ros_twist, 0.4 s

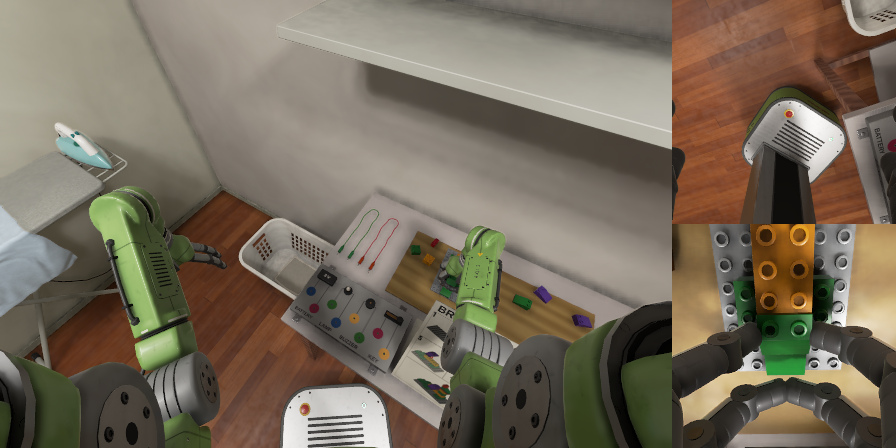R 446 -403 58, 0 0 -100, -57 -82 0, 25, tips 19 -19 145, 18 21 146, -18 6 141, -18 -4 140. L 410 337 283, 0 0 -100, 54 -84 0, 126, tips 18 74 147, 18 -74 147, -18 -74 147, -18 74 147. Base. Camera 105 -4 901, 58 -3 -81, -5 -100 0

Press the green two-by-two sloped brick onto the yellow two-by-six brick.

right_twist: {linear: {x: -0.003, y: 0.005, z: -0.030}, angular: {x: 0.00, y: 0.00, z: 0.00}}
right_gripper: {position: 0.010}
right_thumb: {thumb_x: 0.000, thumb_y: 0.000, thumb_z: 0.000}
right_index: {index_x: 0.000, index_y: 0.000, index_z: 0.000}
right_middle: {middle_x: 0.000, middle_y: 0.000, middle_z: 0.000}
right_ring: {ring_x: 0.000, ring_y: 0.000, ring_z: 0.000}
left_twist: {linear: {x: -0.001, y: 0.002, z: 0.000}, angular: {x: 0.00, y: 0.00, z: 0.00}}
left_gripper: {position: 0.126}
left_thumb: {thumb_x: 0.000, thumb_y: 0.000, thumb_z: 0.000}
left_index: {index_x: 0.000, index_y: 0.000, index_z: 0.000}
left_middle: {middle_x: 0.000, middle_y: 0.000, middle_z: 0.000}
left_ring: {ring_x: 0.000, ring_y: 0.000, ring_z: 0.000}
cmd_vel: {linear: {x: 0.000, y: 0.000}, angular: {z: 0.000}}
